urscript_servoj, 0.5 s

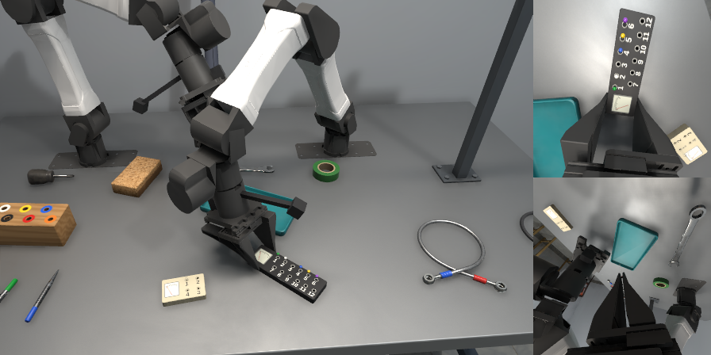R joints 72 -8 113 43 105 -23, 218 -10 143, 41 41 -82, -91 8 -41, 4. L joints 43 33 91 56 106 -90, 410 92 15, 18 20 -96, 73 -68 0, 44. Camera 868 60 548, -79 6 -61, 8 100 0
servoj([1.2564, -0.1470, 1.9739, 0.7488, 1.8321, -0.4075]) # right
rq_move(243) # right
servoj([0.7535, 0.5680, 1.5934, 0.9849, 1.8433, -1.5673]) # left
rq_move(104) # left

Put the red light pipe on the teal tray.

servoj([1.2547, -0.1355, 1.9649, 0.7528, 1.8280, -0.4100]) # right
rq_move(255) # right
servoj([0.7544, 0.5676, 1.5829, 0.9895, 1.8454, -1.5678]) # left
rq_move(23) # left
